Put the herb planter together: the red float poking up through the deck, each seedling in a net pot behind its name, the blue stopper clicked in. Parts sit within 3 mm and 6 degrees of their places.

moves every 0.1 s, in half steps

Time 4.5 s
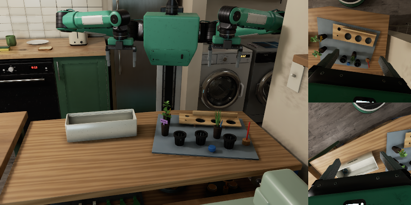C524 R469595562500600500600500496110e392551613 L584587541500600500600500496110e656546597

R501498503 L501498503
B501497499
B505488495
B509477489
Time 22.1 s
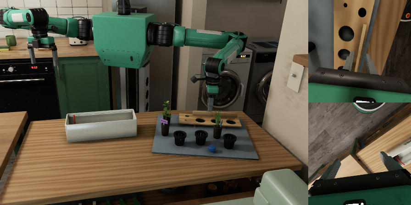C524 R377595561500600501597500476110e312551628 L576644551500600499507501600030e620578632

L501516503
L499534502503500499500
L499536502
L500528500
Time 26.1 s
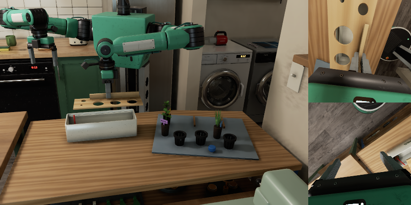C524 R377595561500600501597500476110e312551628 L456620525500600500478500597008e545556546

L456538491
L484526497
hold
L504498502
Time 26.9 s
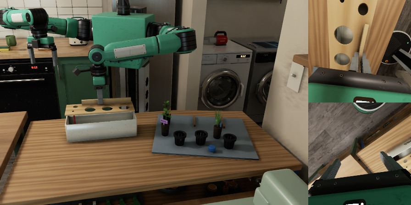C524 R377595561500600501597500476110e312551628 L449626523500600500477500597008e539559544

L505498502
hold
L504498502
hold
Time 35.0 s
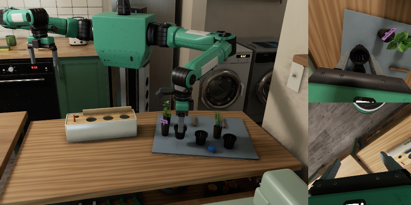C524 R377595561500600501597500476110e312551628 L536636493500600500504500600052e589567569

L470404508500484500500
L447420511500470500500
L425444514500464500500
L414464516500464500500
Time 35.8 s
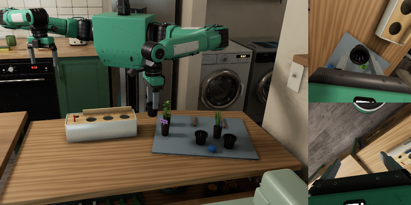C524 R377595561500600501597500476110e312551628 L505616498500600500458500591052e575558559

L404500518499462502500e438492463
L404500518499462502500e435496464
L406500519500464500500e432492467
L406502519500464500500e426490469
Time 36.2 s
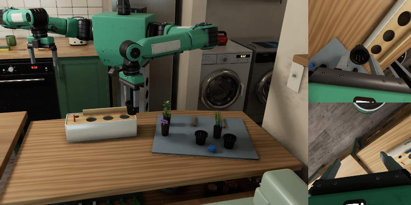C524 R377595561500600501597500476110e312551628 L484617502501600500435501576052e562555552

L404500518499462502500
L404500518499462502500
L406504519500464500500
L406508519500464500500
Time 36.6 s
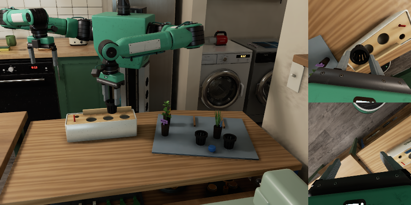C524 R377595561500600501597500476110e312551628 L463617505501600500416501554052e545554547

L406514519499462502500
L413520518499464502500
L435530512500474500500
L461538509500484500500
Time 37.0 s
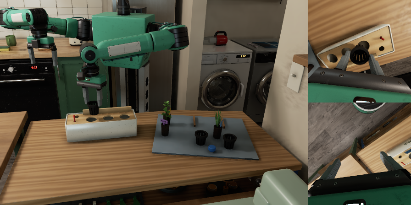C524 R377595562500600501597500476110e312551628 L444622508501600500405501532052e529556543

L484526506
L497506503499498502500
hold
hold
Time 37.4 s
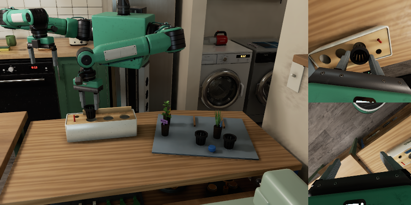C524 R377595562500600501597500476110e312551628 L441626509501600500404501528052e527558543

hold
hold
L504498500
L506498501
hold
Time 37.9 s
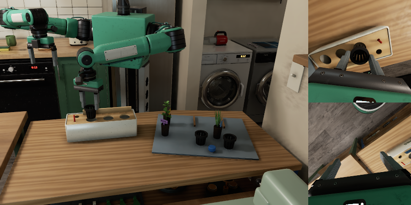C524 R377595561500600501597500476110e312551628 L442626509500600500404500528052e527558543

hold
hold
L501532503
L500562504
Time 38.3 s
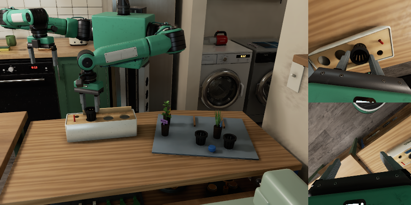C524 R377595562500600500597500476110e312551628 L442631509501600500404501528052e527559543

L503560503e491528496
L502540501
L501518503
L501504503
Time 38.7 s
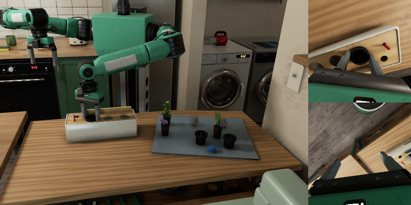C524 R377595561500600501597500476110e312551628 L442638509500600500404501528052e526563542

hold
hold
L503498503500500500508
hold
hold
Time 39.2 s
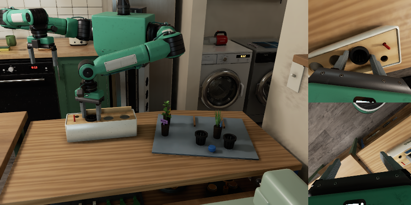C524 R377595561500600501597500476110e312551628 L442638509501600500404501528060e526563542

L502498501
L502492501
L508466501
L522440499500502500500
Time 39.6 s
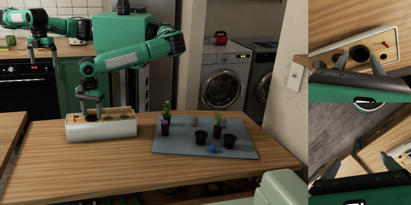C524 R377595561500600501597500476110e312551628 L443634509501600500404501529060e527562542

L555440494499504502500
L587458491500506500500
L606472489500508500500
L610482491502508501500
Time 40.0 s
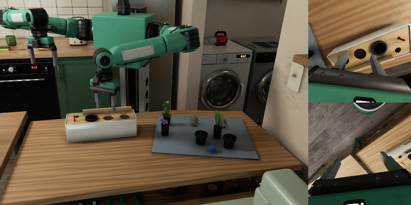C524 R377595562500600500597500476110e312551628 L462625507500600499406500533060e542557545

L608486490500506500500e583498525
L606490489500506500500e579494529
L608492490500508500500
L608492490501508498500
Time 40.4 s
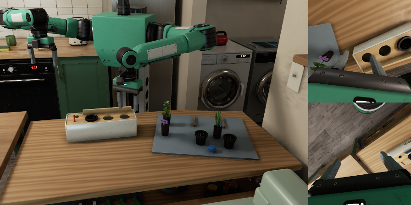C524 R377595562500600501597500476110e312551628 L485623504500600500408500538060e562557552

L609492488501506498500
L609494488500506500500
L608494490500508500500
L606494489500508500500
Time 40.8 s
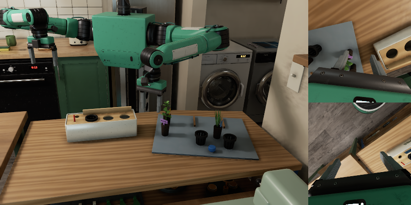C524 R377595561500600501597500476110e312551628 L509622501499600500410499544060e577559561

L606494489500508500500e551504538
L608496490501506498500e546502539
L606498489501506498500e541508536
L606504489500508500500e539514535
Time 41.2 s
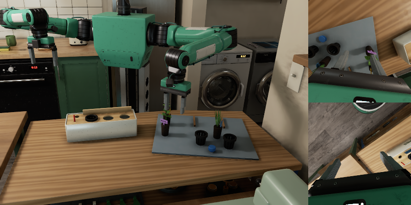C524 R377595561500600501597500476110e312551628 L533622498499600500412499548060e589560570

L604512488498508499500e535516534
L601522491498506499500e529516528
L592542491500506500500e520516520
L578558492500508500500
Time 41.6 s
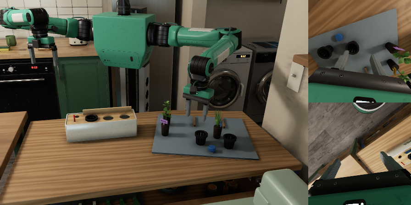C524 R377595562500600501597500476110e312551628 L554630496499600500415499553060e596564577

L550568496
L522564501
L505538502
L499510502
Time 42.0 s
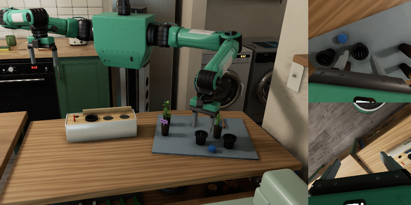C524 R377595561500600501597500476110e312551628 L559641495499600500416499554060e597568578

hold
hold
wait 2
L497496503
hold
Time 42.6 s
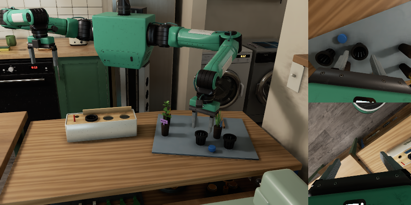C524 R377595561500600501597500476110e312551628 L559641495499600500416499554060e597568578

L497496503
hold
hold
hold
L501522503501500498506
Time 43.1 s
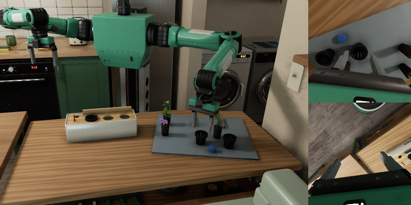C524 R377595561500600501597500476110e312551628 L558641495499600500416499554061e597568578

L501540503
L501530503
L501508503498500499500
hold
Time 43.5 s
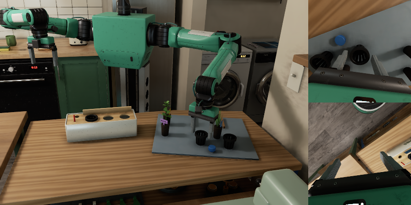C524 R377595561500600501597500476110e312551628 L559647495500600500416500554066e597569577

hold
hold
hold
L499498502500500500485
hold
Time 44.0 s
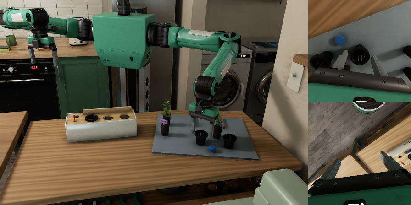C524 R377595561500600501597500476110e312551628 L559647495500600500416500554054e597569577

hold
hold
L499492502
L497470501
L497444503
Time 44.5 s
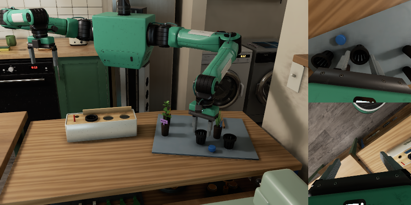C524 R377595561500600501597500476110e312551628 L559644495500600500416500554052e597569578

L489420506
L477406507500498500500
L460404510500496500500e488468488
L444412512500494500500
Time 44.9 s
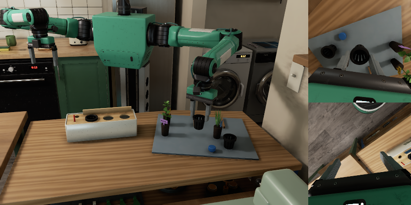C524 R377595561500600501597500476110e312551628 L554626496500600500415500553052e597564578

L425428514500494500500
L413444518501496498500
L405460521501496498500
L399472520500494500500e458476461
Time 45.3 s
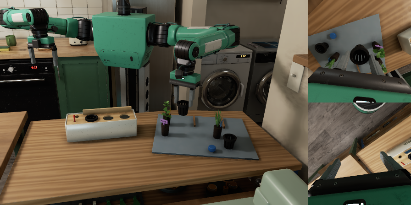C524 R377595561500600501597500476110e312551628 L536614499501600500413501550052e592559573

L396484521501494503500
L396492521501494503500
L398500522500494500500
L396502521500496500500
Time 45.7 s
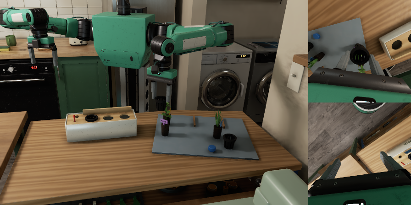C524 R377595561500600501597500476110e312551628 L513612503501600500411500545052e582555565

L396504521500496500500e438490457
L398504522500494500500e435484459
L398504522499494502500
L398506522499496502500
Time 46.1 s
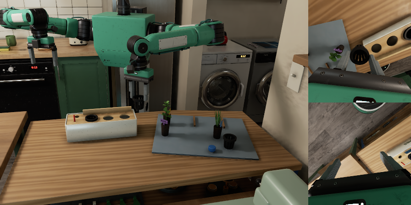C524 R377595561500600501597500476110e312551628 L490613507501600500409500542052e569552557

L399510520500496500500
L399514520500494500500
L401524519499494502500
L410534519499496502500e425510472
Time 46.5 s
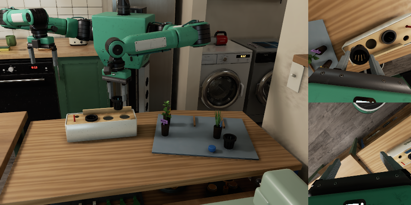C524 R377595561500600501597500476110e312551628 L468617511501600500408501538052e552553549

L439544514e446516480
L470544508499498502500e466518487
L491530505e485516493
hold
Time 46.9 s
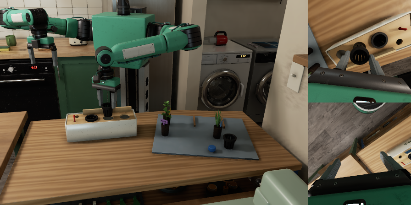C524 R377595561500600501597500476110e312551628 L459626513500600500407500537052e544556546

hold
hold
hold
hold
L504498502
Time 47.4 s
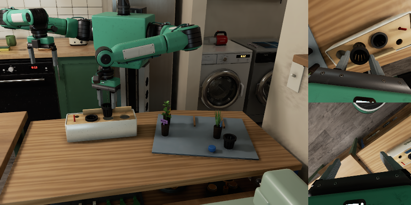C524 R377595561500600501597500476110e312551628 L459626513500600500407500537052e545556546

L506500501
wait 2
L501498503
hold
L501516503
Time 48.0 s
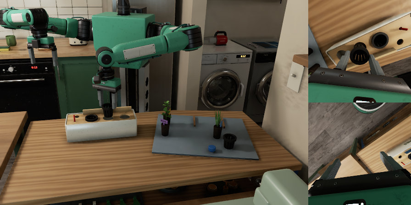C524 R377595561500600501597500476110e312551628 L459626513500600500407500537052e545556546

L500546504
L500560504
L501550503
L501530503
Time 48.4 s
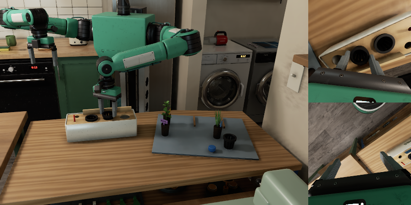C524 R377595561500600501597500476110e312551628 L459637513500600500407500537052e544561545

L501510503500500500500
hold
hold
hold
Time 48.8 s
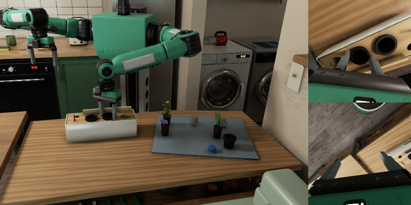C524 R377595562500600501597500476110e312551628 L459638513500600500407500537052e544562545

L502498501500500500508
hold
hold
hold
L504482502
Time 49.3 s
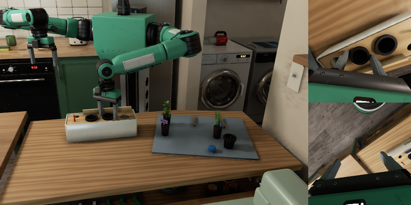C524 R377595561500600501597500476110e312551628 L459638513500600500407500537060e544562545

L508450501
L530432496500496500500
L566438490500490500500
L594458486500486500500e569478527
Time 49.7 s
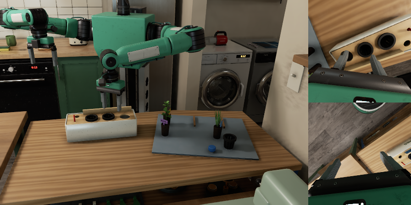C524 R377595562500600500597500476110e312551628 L466627512500600500406500533060e551557548

L605474482500484500500e574486531
L608484481500484500500
L608490481500484500500
L607494483500484500500
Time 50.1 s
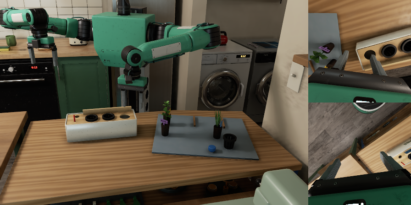C524 R377595561500600501597500476110e312551628 L489623508500600500402500522060e568556556

L607496483501484498500
L607498483501484498500
L606498480500484500500e551508537
L606500480500484500500e547506537
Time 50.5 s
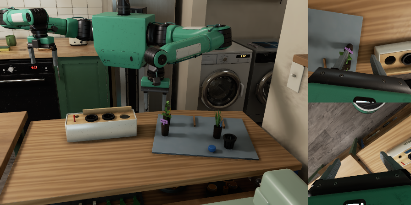C524 R377595561500600501597500476110e312551628 L513623503500600501400500510060e582558564

L607498483500484500500e542508534
L607498483498484499500e541510536
L605498482498484499500e535510534
L604498484501484498500e529512528
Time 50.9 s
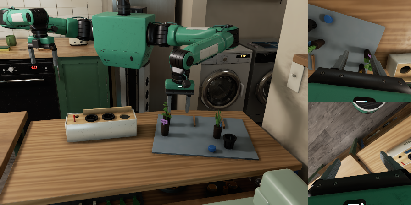C524 R377595561500600501597500476110e312551628 L536623499499600500400499497060e592560573

L605498482501484498500e522506523
L605500482500484500500
L605502482498484499500
L606510484499484497500
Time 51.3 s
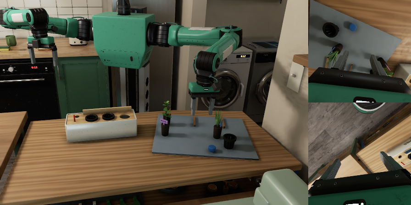C524 R377595561500600501597500476110e312551628 L560623495499600500401499485060e598562579

L604516484501484498500
L598528483500484500500
L589544483498484499500
L569556488498488499500
